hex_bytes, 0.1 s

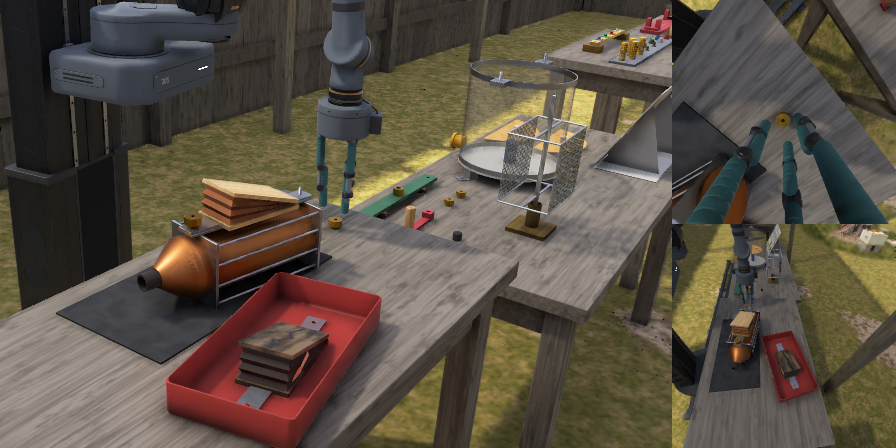R 41 581 1429, 0 100 1, 55 -1 84, 43. Base. Camera 638, 3 40 91, 100 -6 0

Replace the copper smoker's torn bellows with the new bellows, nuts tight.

80480382D800800800AAE800800800
